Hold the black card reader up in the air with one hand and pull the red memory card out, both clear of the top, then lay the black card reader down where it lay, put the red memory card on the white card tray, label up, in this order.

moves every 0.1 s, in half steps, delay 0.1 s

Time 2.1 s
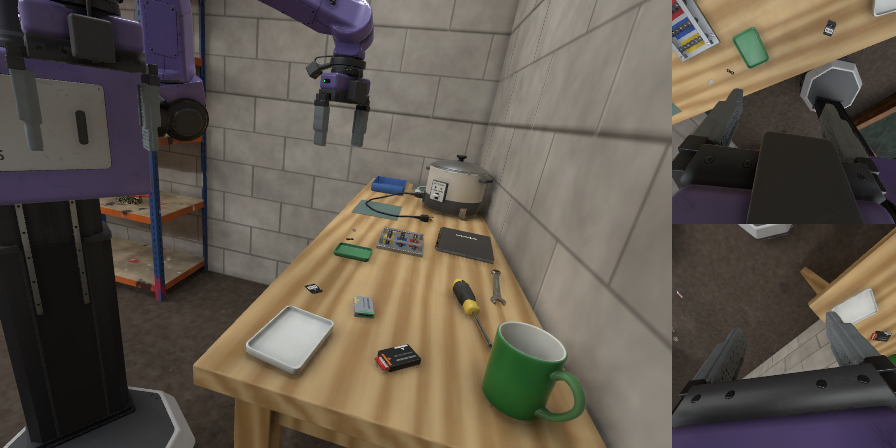C519 R439522348500600500574500567094e357460331 L507523432500600500425500434094e426449419

hold
R502500500502502500500 L502504494500496500500
R506502500502508502479 L508510484500492500485
R512506500506516506500 L516524462498482498500
R520510500510526508472 L528538438496472496465
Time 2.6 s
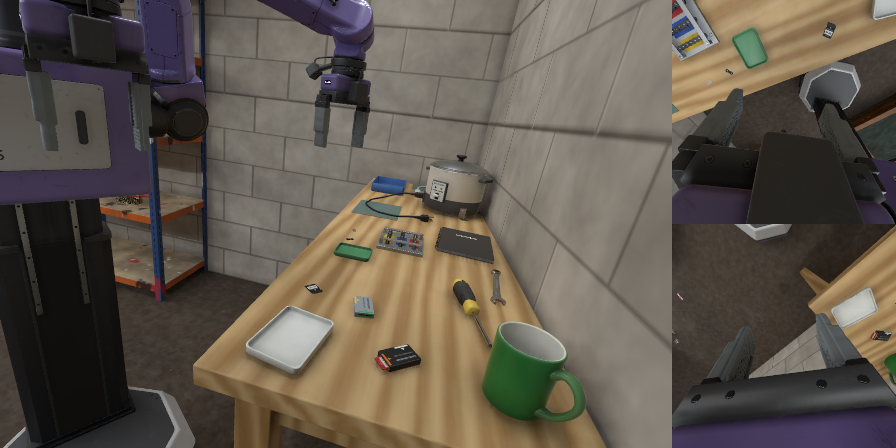C519 R440523348498600502578500563059e359460331 L509525429501600500430500429077e427450418

R528514500516534510500 L536550420496462496500
R532516502518540510500 L542556408496456496500
R534516500520542510500 L542560402496454496500e534540444
R534518502520542510500 L544562400496452494500e536536454
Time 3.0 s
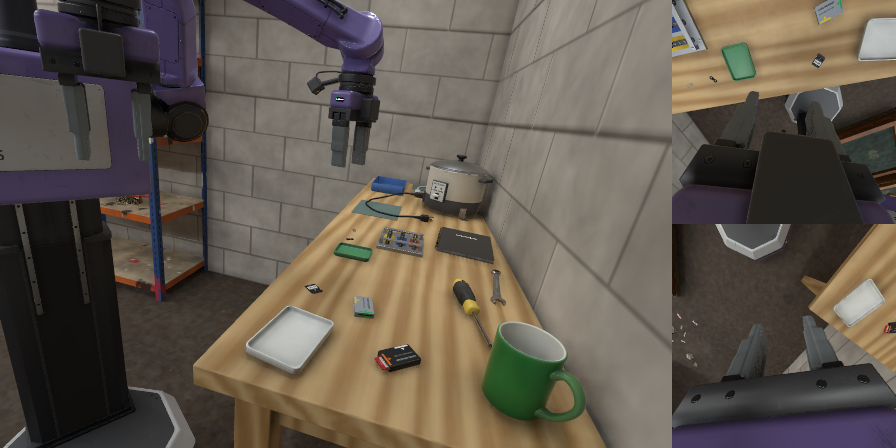C519 R446525348494599513590500543045e365465331 L515534414503600498449500414059e432455411

R534518502520542508500 L544562400496452492500e536532464
R534516502522542508500 L542562400496452492500e540526478
R534516502522542506500 L542562400496452492500e544528482
R532516502522542504500 L544560400498452492500e546536478
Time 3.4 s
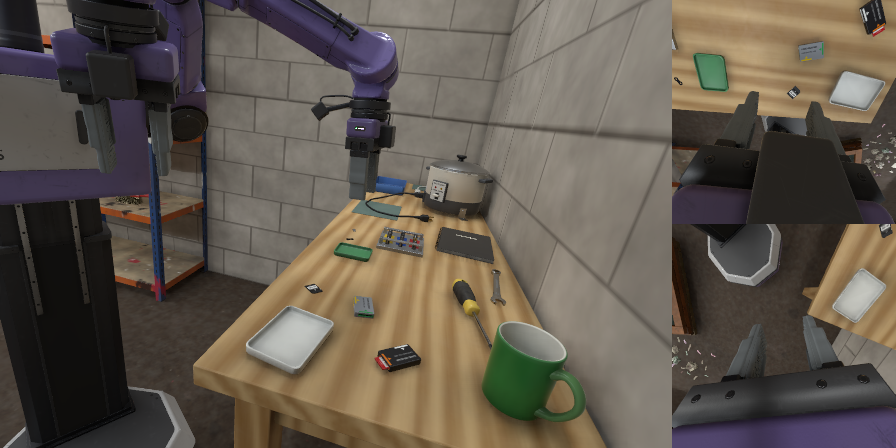C519 R451528349494596527598500520045e370470329 L523544397507600499475500403059e439460405

R532516502522542502500 L544560398498452492500e544548464
R532516502522544500500 L544560400498452492500e540562452
R534516500522544500500 L544560400498452492500
R534516502522544498500 L544560400498454492500
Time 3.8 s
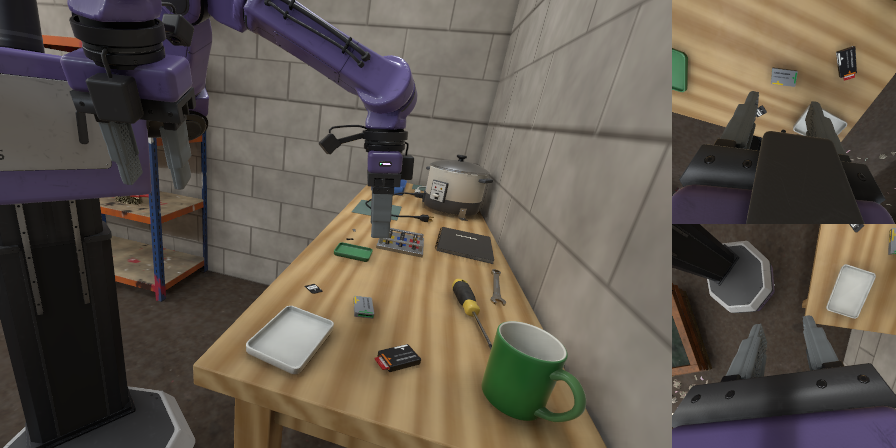C519 R457531349502592539600500495045e372475326 L530555381511599501503501400059e446469399

R534516502522542496500 L544562400500454492500
R534514502522542494500 L544568400500454492500
R534516502522542494500e488514476 L542578404500454492500
R534514500522542492500 L538590410500458492500
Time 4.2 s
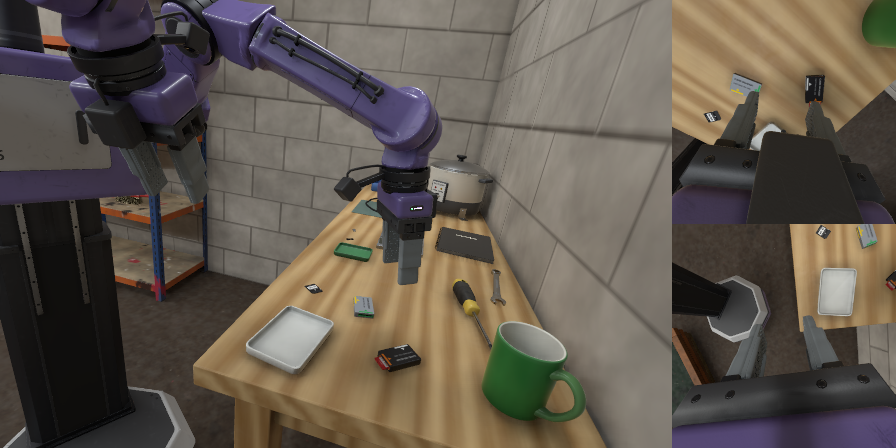C519 R462533349513587548597500474045e371478321 L537564366514599505526501403059e454485392

R532516502522542492500 L530592430500466494500
R532514502520540492500e480524464 L522586452500478496500
R526512502516534492500e482524466 L512562474500488496500
R518508502512526492500 L506538488
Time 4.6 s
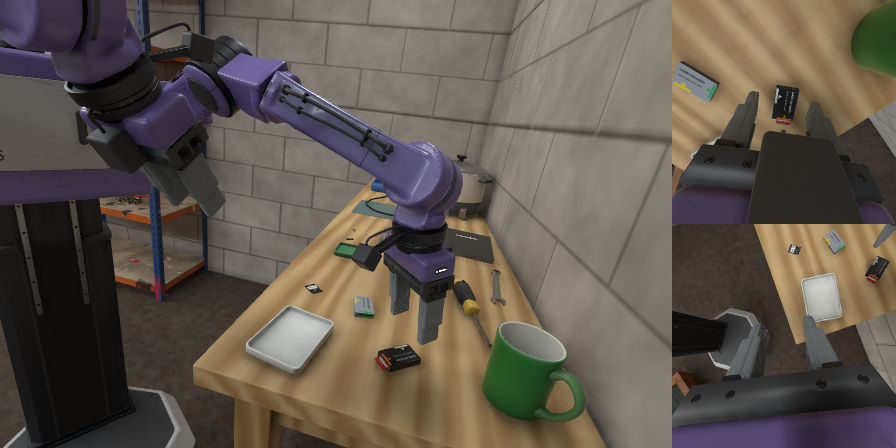C519 R468536349529580553587500451045e369482316 L541580356515599508541501409059e461501390

R510504502506516494500 L502516496498498498500
hold
hold
R502500500
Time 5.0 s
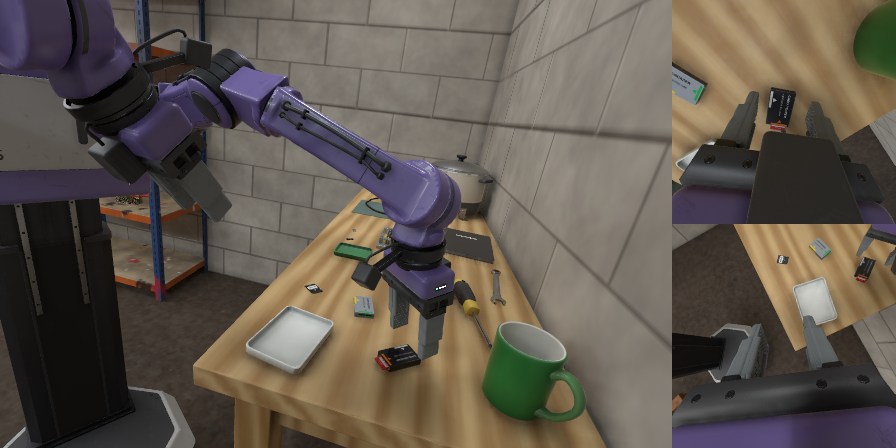C519 R469537350534578553585500447045e367482315 L541581356516599507542500409059e462502390

hold
hold
L500506500
L500514500500500500497
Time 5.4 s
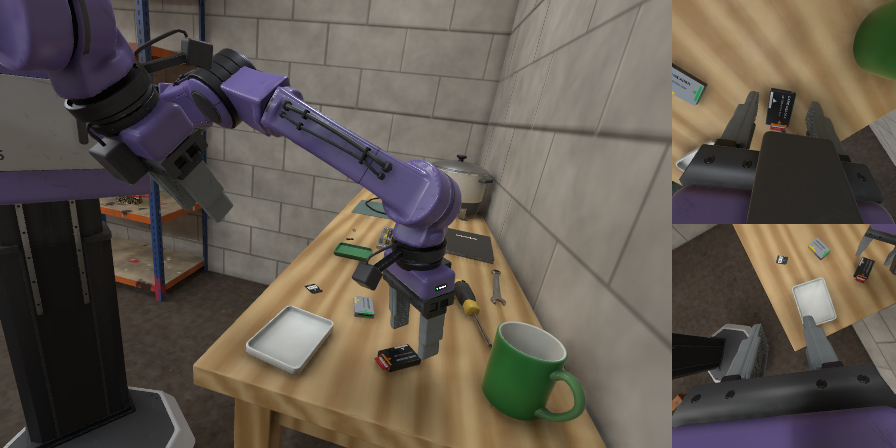C519 R469537350534578553585500447045e367483315 L541581356516599507542500409059e462502390

L498528500
L498536500500502500491
L498536500
L498528500
